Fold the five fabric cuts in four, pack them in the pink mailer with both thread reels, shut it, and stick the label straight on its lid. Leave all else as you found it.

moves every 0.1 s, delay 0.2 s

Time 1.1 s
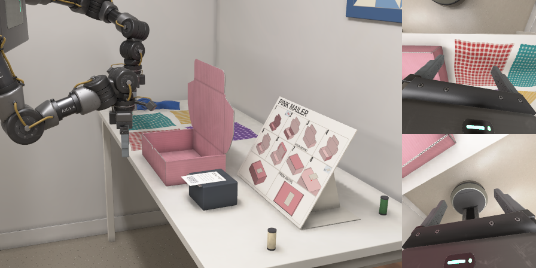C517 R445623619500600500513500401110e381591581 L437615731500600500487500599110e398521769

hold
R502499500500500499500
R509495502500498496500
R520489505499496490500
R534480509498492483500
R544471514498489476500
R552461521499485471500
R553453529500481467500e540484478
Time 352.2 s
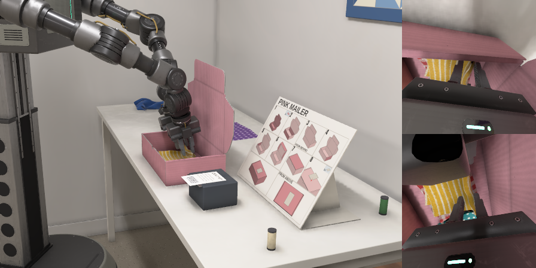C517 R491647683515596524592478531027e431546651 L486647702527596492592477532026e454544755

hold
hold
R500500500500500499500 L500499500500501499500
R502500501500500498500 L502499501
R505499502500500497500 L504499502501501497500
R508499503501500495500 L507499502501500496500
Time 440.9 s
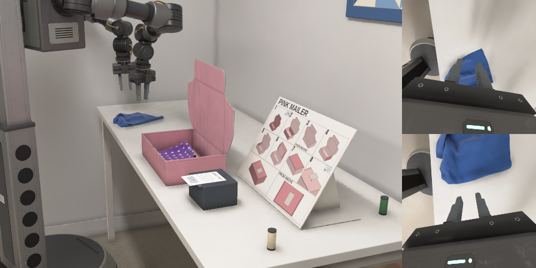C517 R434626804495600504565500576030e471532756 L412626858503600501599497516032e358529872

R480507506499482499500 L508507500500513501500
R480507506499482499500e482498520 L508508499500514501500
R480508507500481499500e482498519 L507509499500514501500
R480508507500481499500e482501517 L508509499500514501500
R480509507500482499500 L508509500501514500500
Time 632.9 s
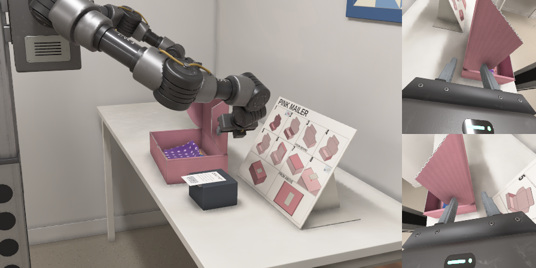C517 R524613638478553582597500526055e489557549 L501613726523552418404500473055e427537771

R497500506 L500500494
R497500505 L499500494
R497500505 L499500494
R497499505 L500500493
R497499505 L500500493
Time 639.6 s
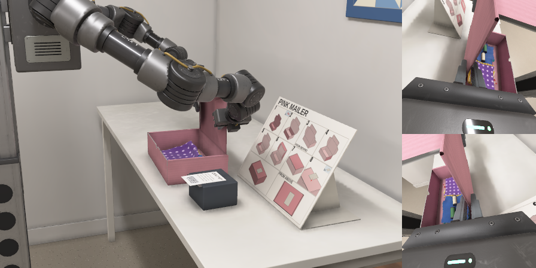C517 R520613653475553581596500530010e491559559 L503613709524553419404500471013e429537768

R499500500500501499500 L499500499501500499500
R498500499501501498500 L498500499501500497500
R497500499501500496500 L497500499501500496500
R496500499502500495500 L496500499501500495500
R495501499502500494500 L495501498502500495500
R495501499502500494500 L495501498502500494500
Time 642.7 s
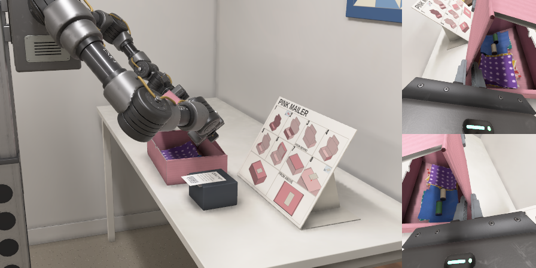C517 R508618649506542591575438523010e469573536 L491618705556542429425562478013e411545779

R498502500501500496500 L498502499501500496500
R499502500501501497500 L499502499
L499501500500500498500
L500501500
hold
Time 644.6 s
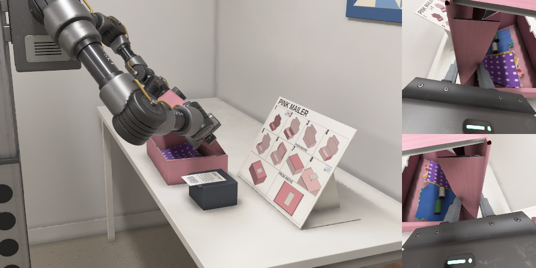C517 R507619648509540591571433522040e467574534 L489619706559539429429567478040e409547779

R498493485 L490493512500500500497
R498493483 L489493513
R499492483 L489493514500500500496
R499492483 L489493513
R498492483 L489492513500500500503
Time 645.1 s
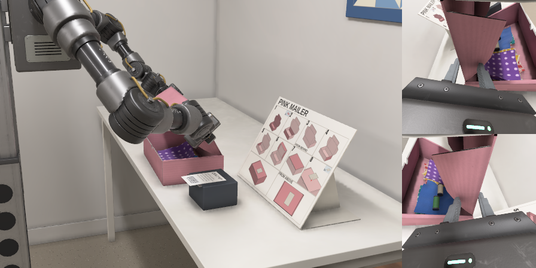C517 R506616641509540591571433522040e465570528 L485616711559540429429567478036e404544783

R497493483 L489492513
R498493483 L488492513
R499493483 L489493513
R498493485 L490494511
R498494488 L492494509e493492505
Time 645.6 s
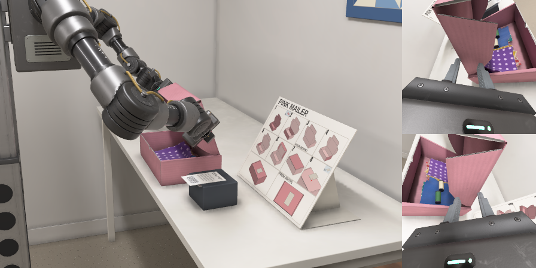C517 R505613633510540591571433522040e463565521 L480613717559540430429567478039e397540787

R499496491 L494496507
R500498494 L497497505
hold
hold
L500500500
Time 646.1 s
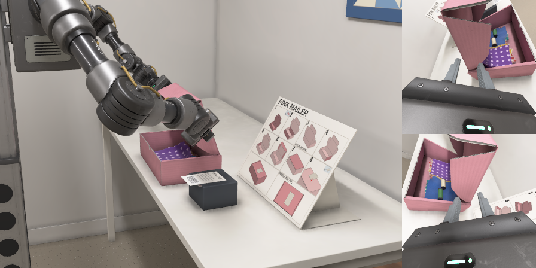C517 R505611628509540591571433522040e462562517 L477610721559540430429567478039e394537789

hold
R500499500500500500460 L499500500500500500461
R499499500
R498499499501500499500 L500499501
R497500497501500498500 L500498501500499501500
R495499496502500497500 L500497502500499502500
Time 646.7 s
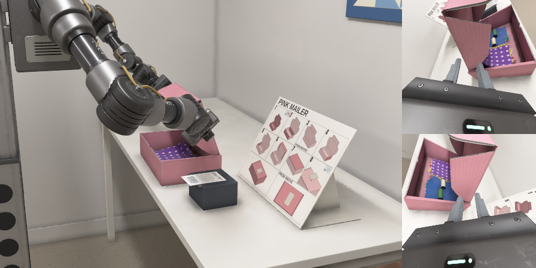C517 R505610628509540591571433522012e461562517 L476610721559540429429567478022e394537789

R493498494502500496500 L500496503501499503500
R491498493502500495500 L501495505501498504500
R489498492503500494500 L500493505501497505500
R487498490503500493500 L500492505501497505500
R485498489503500492500 L501491505501497506500
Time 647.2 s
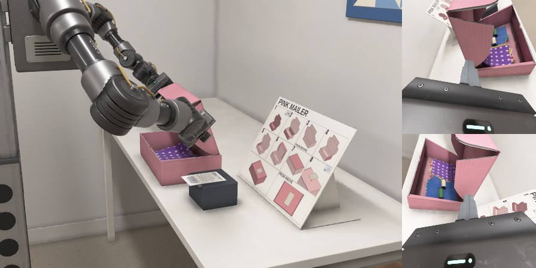C517 R502610626512536593567428520000e457561513 L477609723558543431426563477000e393534790

R484497490503500491500 L502490505501497507500
R483498491503500491500 L503489505502497508500
R482499493502500491500 L503488505502496509500
R482500495500501492500e490495491 L503488504502496509500
R483501497499501492500e492495493 L504488502502497509500
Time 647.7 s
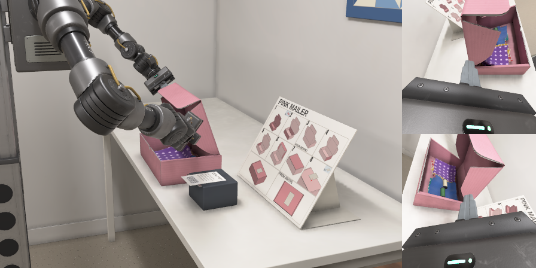C517 R494609621516530594555418516000e450559507 L477604725557552436421555474000e393527792

R484501498497502492500 L505488501503497509500
R485503499495503492500 L505486499503497510500
R486504500493505492500 L506485498503497510500
R486504501491506491500 L507484496503497509500
R486504502490506491500 L509484493504498509500
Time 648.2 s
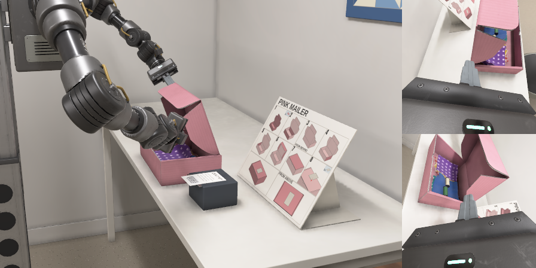C517 R486609620524531592544412519000e446558504 L480597726551563441414543471000e397519791

R487505502489507492500 L509484492504498510500
R489505503489507493500 L510485491504498510500
R489505503489508493500 L510488490503498510500
R489505504490508493500 L509491488503498509500e526480487
R488504504491508494500 L508494488503499510500e527482485
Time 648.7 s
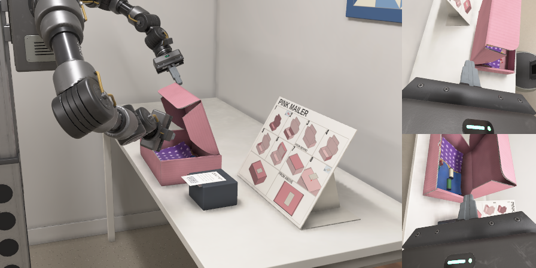C517 R480612621539543582534411530000e440563505 L484590722542574447410530470000e407510787

R488503505492507495500 L507497488504499510500
R488502506494507497500 L507500487504499511500
R489501507496507498500 L508501484503499511500
R488501508498507498500 L508503482503499512500
R487500512499506498500 L507503480503499512500
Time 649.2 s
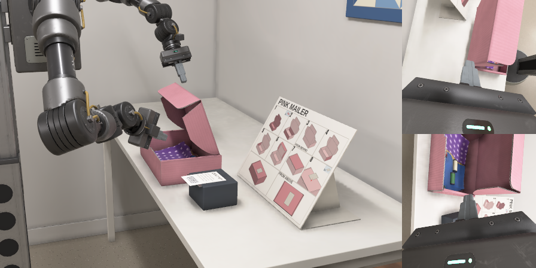C517 R473613624553550569531413539000e428576511 L488588715528584453406514469000e421503779

R487500515500507498500 L506502478503500510500
R487500519500507499500 L505503478502500507500
R486500523500507499500 L504503478502500505500
R487499525500507499500 L503503478502500503500
R487500526501507499500 L503503479502500501500
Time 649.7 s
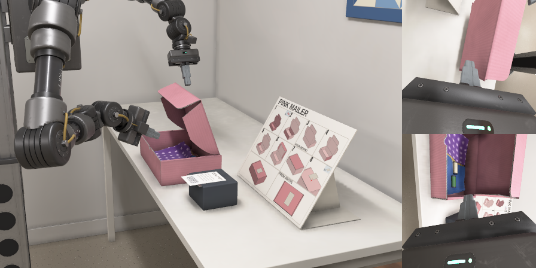C517 R467613632562549562533413536000e407591527 L491590705515589457405500469000e434501768

R489500525501507499500e459516548 L503503480502500500500
R490500524501506500500 L502503481
R492499521501505500500 L502503483501500500500
R493500518501505500500 L502503485
R494500515501504500500 L502502487
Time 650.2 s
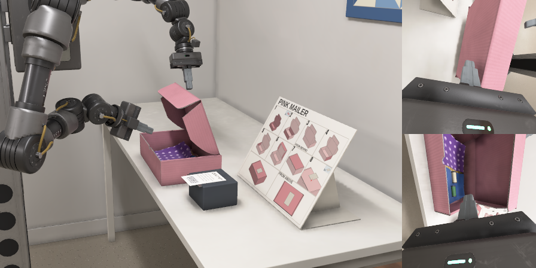C517 R462613643568547556536412531000e388599550 L493591696514590459405500468000e440501761

R495500512501503500500 L501501490
R496499508 L501501493
R497499505500501500500 L501501495
R499500503500501500500
L500500499
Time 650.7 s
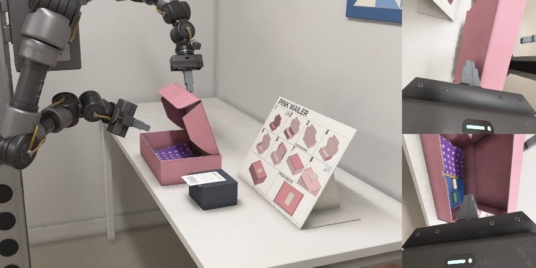C517 R459613649571547553537412528000e381600559 L493592690514590459405500468000e443502758

hold
hold
hold
L499500499501500500500
L498500498
L497501497
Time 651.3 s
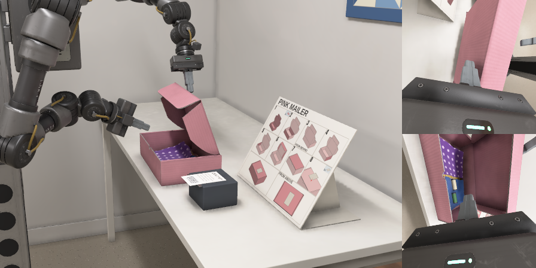C517 R459613650571546553537411528000e380600560 L493592690514591460405500468000e443502757

L496501497
L495502497
L495502497
L495502496500500501500
L495502496
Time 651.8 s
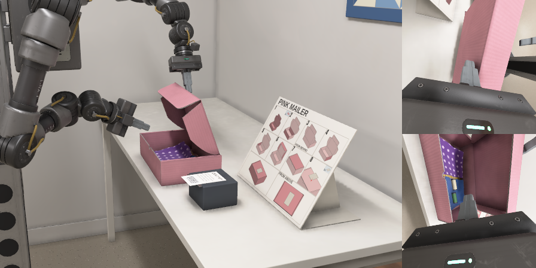C517 R459613650571546553537411528000e380600560 L492593689514591460405501468000e443503757

L495502497
L494502498
L494502498
L494502498
L494502498
